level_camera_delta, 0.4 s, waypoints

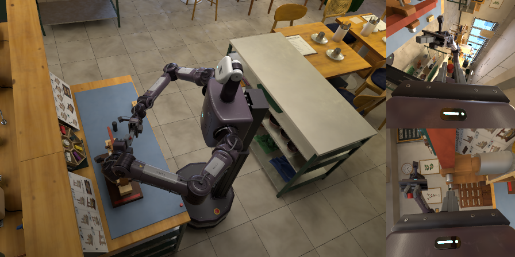R -169 1176 780, -10 0 -99, 0 100 0, 0. L -158 1034 706, 13 30 94, -13 -94 32, 17. Base. Camera 1490, 11 79 61, 99 -13 0

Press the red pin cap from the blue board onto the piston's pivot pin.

R500500501 L385587497500499500483 B500500500
